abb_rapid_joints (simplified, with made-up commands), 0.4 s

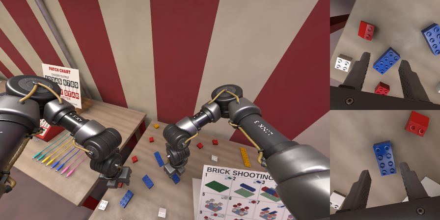R joints 88 7 -116 122 -68 -14 -9, 356 -82 74, 0 0 -100, 53 -85 0, 46. L joints 99 16 -128 138 -58 -19 16, 328 173 105, 0 0 -100, -14 -99 0, 46. Torso joints 766. Base. Head -6 40. Camera 135 -8 692, 76 -8 -64, -10 -99 0
T_ROB_R: MoveAbsJ [88.5,6.7,-115.7,121.6,-68.5,-14.4,-9.5], v10, fine, tool0;
T_ROB_R: g_MoveTo 45.9;
T_ROB_L: MoveAbsJ [99.2,15.8,-127.9,138.0,-58.4,-19.0,16.1], v10, fine, tool0;
T_ROB_L: g_MoveTo 45.7;
Set_torso [766.2];
Set_base [0.0,0.0,0.0];
Set_head [-5.7,40.1];

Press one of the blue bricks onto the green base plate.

T_ROB_R: MoveAbsJ [89.0,6.7,-115.3,122.1,-68.7,-13.9,-9.1], v10, fine, tool0;
T_ROB_L: MoveAbsJ [92.8,10.4,-130.0,142.0,-60.9,-28.3,-2.7], v150, fine, tool0;
Set_torso [761.9];
